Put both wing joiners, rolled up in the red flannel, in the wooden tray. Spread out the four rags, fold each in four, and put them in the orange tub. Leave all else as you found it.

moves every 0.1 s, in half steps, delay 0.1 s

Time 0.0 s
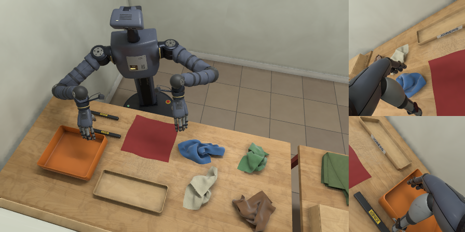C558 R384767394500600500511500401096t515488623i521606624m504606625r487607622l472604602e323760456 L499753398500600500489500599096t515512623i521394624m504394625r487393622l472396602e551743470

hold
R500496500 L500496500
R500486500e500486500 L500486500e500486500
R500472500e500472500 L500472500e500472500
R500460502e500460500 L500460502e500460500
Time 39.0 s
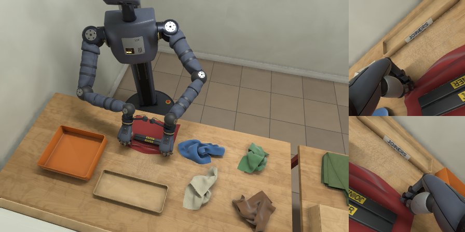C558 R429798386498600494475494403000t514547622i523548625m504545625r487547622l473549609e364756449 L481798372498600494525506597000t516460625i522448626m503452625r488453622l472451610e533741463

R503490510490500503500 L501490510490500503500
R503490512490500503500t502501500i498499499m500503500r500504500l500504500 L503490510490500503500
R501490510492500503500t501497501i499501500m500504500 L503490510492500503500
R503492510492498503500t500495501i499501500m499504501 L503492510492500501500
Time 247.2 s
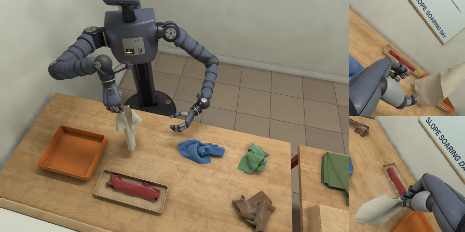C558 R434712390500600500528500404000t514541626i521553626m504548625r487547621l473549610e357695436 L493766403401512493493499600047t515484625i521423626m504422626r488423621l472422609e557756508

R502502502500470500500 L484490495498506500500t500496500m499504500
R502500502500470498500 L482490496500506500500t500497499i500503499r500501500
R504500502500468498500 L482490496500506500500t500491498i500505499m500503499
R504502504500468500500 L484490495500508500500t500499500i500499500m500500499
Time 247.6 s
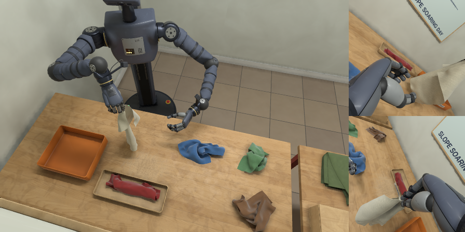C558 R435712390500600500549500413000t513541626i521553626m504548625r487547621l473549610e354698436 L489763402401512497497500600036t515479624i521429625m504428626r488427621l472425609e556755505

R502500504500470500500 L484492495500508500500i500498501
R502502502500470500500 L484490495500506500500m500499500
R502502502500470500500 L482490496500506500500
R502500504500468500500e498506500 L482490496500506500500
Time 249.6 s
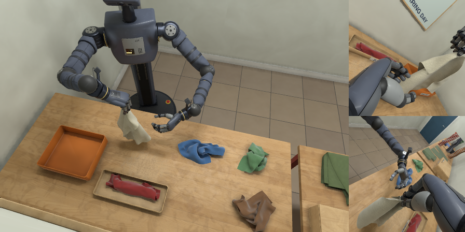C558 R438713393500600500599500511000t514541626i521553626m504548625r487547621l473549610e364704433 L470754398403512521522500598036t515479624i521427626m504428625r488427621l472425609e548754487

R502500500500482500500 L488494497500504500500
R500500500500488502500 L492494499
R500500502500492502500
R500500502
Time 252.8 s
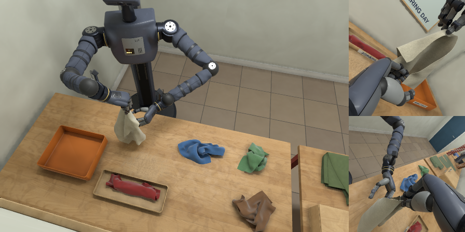C558 R438714393499600500597501524000t513541626i521553626m504547625r487547621l473549610e368703432 L438754405401512499499500600024t515473624i521433625m504433625r488433621l472431609e550735474

hold
hold
L502500498t500499500i500502500m500502500r500502500l500502500
L502500496t500496500i500504500m500505500r500504500l500505500
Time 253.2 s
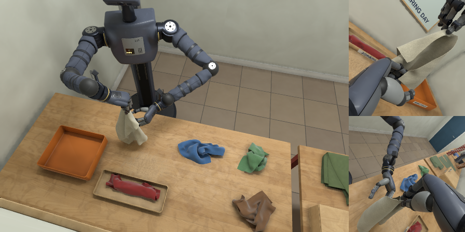C558 R438714393499600500597501524000t513541626i521553626m504547625r487547621l473549610e368703432 L438753405401512499499500600024t515473624i521434625m504434625r488433621l472431609e550734474

L504500496i500505500m500505500r500504500
L504500496t500496500i500505500m500505500r500504500l500505500
L505500493t500497500i500505500m500505500r500504500l500505500
L505498493t500497500i500505500m500505500r500504500l500505500
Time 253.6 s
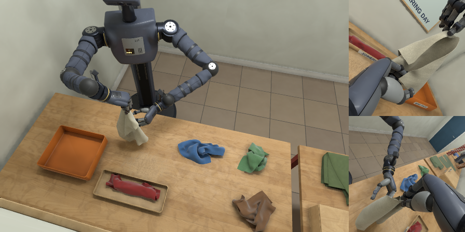C558 R438714393499600500597501524000t513541626i521553626m504547625r487547621l473549610e368703432 L439754404401512499499500600014t515468624i521439625m504440625r488438621l472437609e550736475

Lt500497500i500505500m500505500r500504500l500505500
L502500498t500497500i500505500m500505500r500505500l500505500
Lt500496500i500505500m500505500r500505500l500505500
Lt500496500i500505500m500505500r500505500l500505500
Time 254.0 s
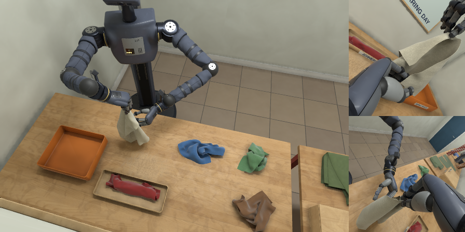C558 R438714393499600500597501524000t513541626i521553626m504547625r487547621l473549610e368703432 L440753403401512499499500600004t515465624i521445626m504446625r488444621l472444609e550737475

Lt500496500i500506499m500505499r500505500l501505500
Lt499496501i500506499m500505500r500505500l501505500
Lt500495500r500505500
Lt500493500r500504500
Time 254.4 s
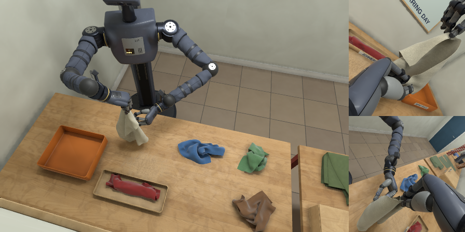C558 R438714393499600500597501524000t513541626i521553626m504547625r487547621l473549610e368703432 L440753403401512499499500600000t515463625i522449626m504451626r488450622l473450609e550737475

Lt500493499i499502499
Lt501489497i499506498m500504498
Lt502484494i499509497m501506497
Lt502481493i499512496
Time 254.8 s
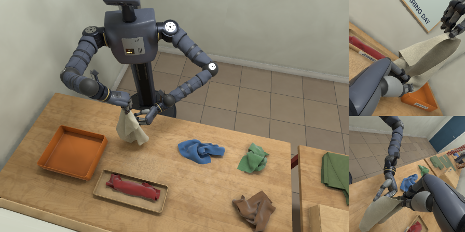C558 R438714393499600500597501524000t513541626i521553626m504548625r487547621l473549610e368703432 L440753403401512499499500600000t515461626i522448626m503452626r488453622l473451609e550737475

hold
hold
hold
R498502500500506498500 L512492499500500496500
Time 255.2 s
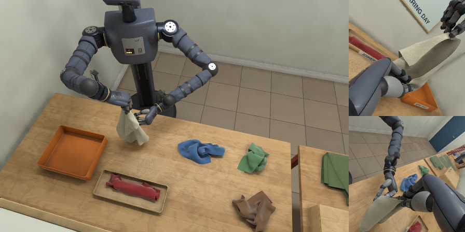C558 R438714393499600500597501524000t513541626i521553626m504548625r487547621l473549610e368703432 L440753403401512499499500600000t515460625i523449626m504452626r488453622l473451609e550737475

R494504501500514498500 L524482500501500490500
R490506501500520500500 L536474499501498486500
R488506501500524500500 L544472498501496484500
R488508501500526500500 L548468498500496482500
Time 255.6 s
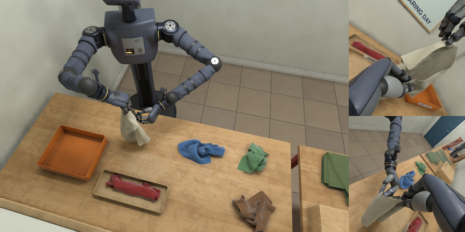C558 R437715393500600500599500513000t513541626i521553626m504548625r487547621l473549610e365705433 L446750403402519498498500600000t515460625i523449626m504452626r488453622l473451609e553727475

R490508501500528500500 L550464496500496480500
R490510501500528500500 L546462496500496480500
R488510501500528498500 L542458496500498480500
R490508503500528498500e469502509 L536454497502498478500e501448510
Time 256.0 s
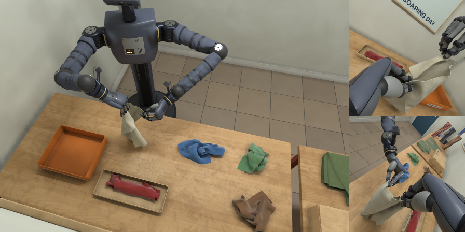C558 R435717393500600500600500492000t513541626i521553626m504548625r487547621l473549610e358707434 L456743402406533495495500600000t515460625i523449626m504452626r488453622l473451609e557706477

R492508503500528500500e473498508 L530452497502496478500e485390515
R494508501500528500500e477500508 L526444500502496476500e471364517
R494508501500528500500 L524438496502496476500e466372521
R492508503500526500500 L516452499502496480500e466404519
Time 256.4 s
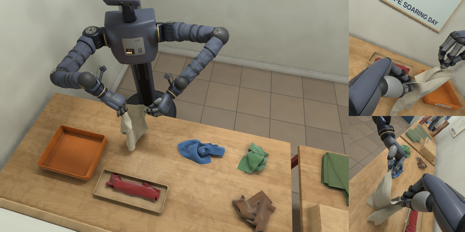C558 R433719393500600500596500471000t513541626i521553626m504548625r487547621l473549610e352708436 L463733401412547493492500600000t515460625i523449626m504452626r488453622l473451609e555684481

R496506502500522500500 L514458497501496484500e468422519
R496506500500516500500 L512468497501498488500
R498504500500512500500 L508476497501498490500
L504488500
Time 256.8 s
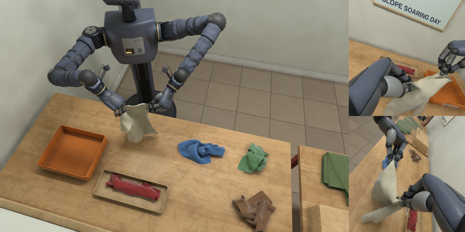C558 R432720393501600500590499457000t513541626i521553626m504548625r487547621l473549610e349708437 L466725401418557492490500599000t515460625i523449626m504452626r488453622l473451609e549667485

R500500500500502500500 L500496500
hold
Lm500505497
hold
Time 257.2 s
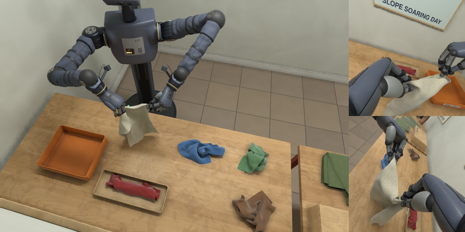C558 R432720393501600500589500455000t513541626i521553626m504548625r487547621l473549610e348708437 L466724401419558491489500599000t515460625i523449626m504452626r488453622l473451609e548665486

R496500500502502500500t503518494i499488496m500498499r500502501l499502500 L500496500500500498500
R486498499506506497500t502504498i500500499m500508501r499510502l498510501 L500492500502500496500
R478498498509510493500t502487499i500514500m500520501r500516501l498521501 L500488500501500494500
R471500494513514491500t502480499i499520500m500524501r500518500l500521500 L500486502501500490500
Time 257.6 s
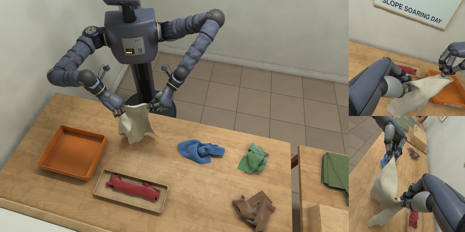C558 R431720393502600503588500453000t513540626i522552626m504552625r487553622l471555610e348708438 L467723401420560492489500599000t515460625i523449626m504453626r488453622l473451609e547663487

R467500495517516488500t501480499i499519499m500516500r501512499l501513499 L500484502501500488500e485478509
R463500495519516488500t500489499r501510499l501507499 L500480500501500488500
R465504495519516488500i500503499r500506500l501504499 L504480498501500488500
R467508495517516486500r500504500 L504480500501500488500e491484507
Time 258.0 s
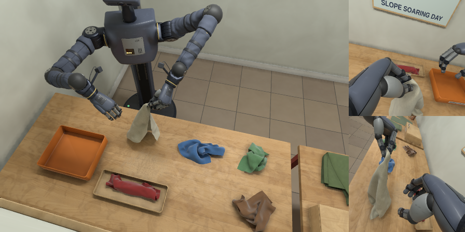C558 R424720392511598515582499443036t515521624i521573626m504572626r488570621l472573610e343711440 L467720401426566492490500599000t515460625i523449626m504453626r488453622l473451609e544659488

R472514496517516484500 L502480500501500486500e493486507
R474516496515518485500r500501500 L500480500503500486500e491486507
R476522498515518485500t500501500 L500482500503500488500e490488505
R480524498515516483500 L498482500501500488500e492490503
